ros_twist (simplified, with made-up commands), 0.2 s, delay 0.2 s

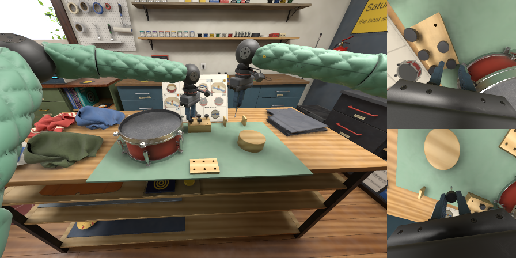R 739 -198 191, 0 0 -100, -63 77 0, 24. L 775 26 104, 0 0 -100, -85 53 0, 35. Base. Head 1 32. Camera 152 0 421, 84 2 -54, 2 -100 0

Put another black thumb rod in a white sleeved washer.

right_twist: {linear: {x: 0.000, y: 0.000, z: 0.000}, angular: {x: 0.00, y: 0.00, z: 0.00}}
right_gripper: {position: 0.000}
left_twist: {linear: {x: 0.001, y: 0.000, z: -0.012}, angular: {x: 0.00, y: 0.00, z: 0.00}}
left_gripper: {position: 0.035}
cmd_vel: {linear: {x: 0.000, y: 0.000}, angular: {z: 0.00}}
head: {pan: 0.00, tilt: 0.00}
